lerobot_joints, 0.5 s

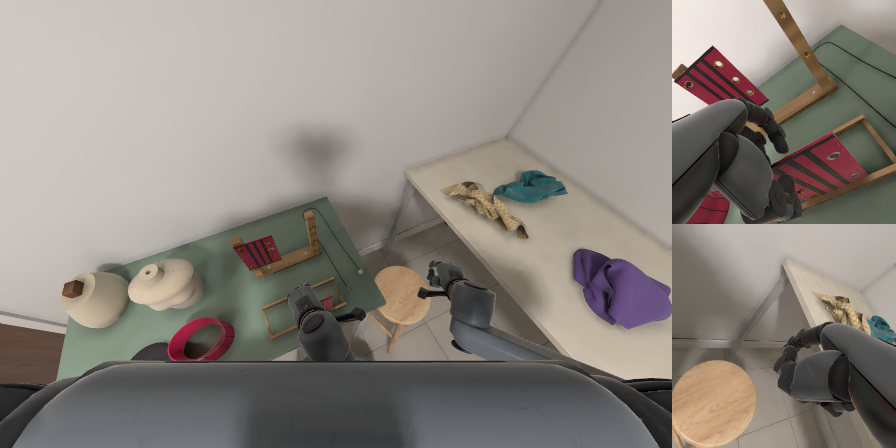R joints -19 69 -44 126 -14 -56 94, 355 -295 908, -1 0 -100, 95 -31 0, 0, tips 35 77 95, 29 110 121, 6 40 65, -13 38 59. L joints -29 15 -60 117 -54 -85 85, 285 69 934, 3 2 -100, -85 -53 -4, 12, tips 17 -26 108, 26 -66 109, 6 -44 75, -13 -40 66. Torso joints 832. Head 0 56. Camera 121 0 1576, 56 0 -83, 0 -100 0
{"right_j1.pos": -19.0, "right_j2.pos": 68.9, "right_j3.pos": -43.8, "right_j4.pos": 125.7, "right_j5.pos": -13.7, "right_j6.pos": -55.7, "right_j7.pos": 94.2, "right_grip.pos": 0, "right_thumb_x.pos": 35.2, "right_thumb_y.pos": 77.2, "right_thumb_z.pos": 94.8, "right_index_x.pos": 29.5, "right_index_y.pos": 109.7, "right_index_z.pos": 121.1, "right_middle_x.pos": 5.6, "right_middle_y.pos": 40.0, "right_middle_z.pos": 64.6, "right_ring_x.pos": -13.1, "right_ring_y.pos": 37.9, "right_ring_z.pos": 59.0, "left_j1.pos": -28.5, "left_j2.pos": 14.6, "left_j3.pos": -59.5, "left_j4.pos": 117.4, "left_j5.pos": -54.1, "left_j6.pos": -85.3, "left_j7.pos": 84.5, "left_grip.pos": 13, "left_thumb_x.pos": 17.4, "left_thumb_y.pos": -26.2, "left_thumb_z.pos": 107.7, "left_index_x.pos": 25.7, "left_index_y.pos": -66.2, "left_index_z.pos": 109.1, "left_middle_x.pos": 5.6, "left_middle_y.pos": -43.7, "left_middle_z.pos": 75.0, "left_ring_x.pos": -13.1, "left_ring_y.pos": -40.5, "left_ring_z.pos": 66.5, "t1.pos": 832.4, "pan.pos": -0.1, "tilt.pos": 55.7}

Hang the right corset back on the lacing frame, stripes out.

{"right_j1.pos": -19.0, "right_j2.pos": 68.9, "right_j3.pos": -43.8, "right_j4.pos": 125.7, "right_j5.pos": -13.7, "right_j6.pos": -55.7, "right_j7.pos": 94.2, "right_grip.pos": 0, "right_thumb_x.pos": 35.2, "right_thumb_y.pos": 77.3, "right_thumb_z.pos": 94.7, "right_index_x.pos": 29.4, "right_index_y.pos": 109.5, "right_index_z.pos": 120.3, "right_middle_x.pos": 5.6, "right_middle_y.pos": 39.9, "right_middle_z.pos": 65.3, "right_ring_x.pos": -12.9, "right_ring_y.pos": 37.9, "right_ring_z.pos": 58.9, "left_j1.pos": -28.5, "left_j2.pos": 14.6, "left_j3.pos": -59.5, "left_j4.pos": 117.4, "left_j5.pos": -54.2, "left_j6.pos": -85.3, "left_j7.pos": 84.6, "left_grip.pos": 3, "left_thumb_x.pos": 17.5, "left_thumb_y.pos": -31.2, "left_thumb_z.pos": 107.7, "left_index_x.pos": 25.3, "left_index_y.pos": -56.7, "left_index_z.pos": 109.2, "left_middle_x.pos": 5.6, "left_middle_y.pos": -43.7, "left_middle_z.pos": 74.7, "left_ring_x.pos": -13.3, "left_ring_y.pos": -40.3, "left_ring_z.pos": 65.8, "t1.pos": 832.4, "pan.pos": -0.1, "tilt.pos": 55.7}
